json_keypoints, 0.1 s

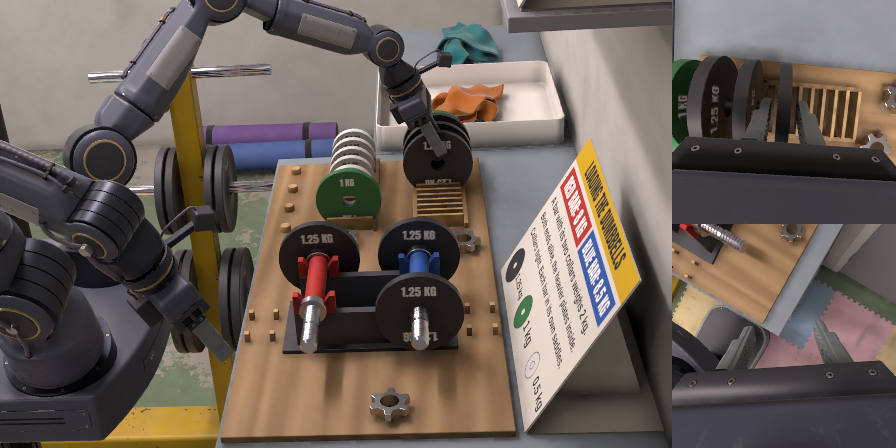R 327 -318 1072, 36 25 -90, 57 -82 0, 69. L 631 448 956, 43 0 -90, 1 -100 0, 29. Base. Camera 607 -1432 1853, -8 87 -49, 100 6 -7
{"right": {"points": [284.4, -348.6, 1180.1, 302.1, -281.8, 1072.5, 352.6, -354.5, 1072.1]}, "left": {"points": [579.0, 447.5, 1064.0, 631.2, 423.6, 955.8, 630.9, 472.5, 955.9]}, "base": [0.0, 0.0, 0.000]}

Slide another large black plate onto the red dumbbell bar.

{"right": {"points": [284.6, -348.6, 1180.0, 302.3, -281.8, 1072.4, 352.8, -354.4, 1072.0]}, "left": {"points": [578.3, 448.4, 1063.8, 631.0, 434.6, 956.1, 631.1, 461.6, 956.0]}, "base": [-0.1, 0.0, 0.000]}
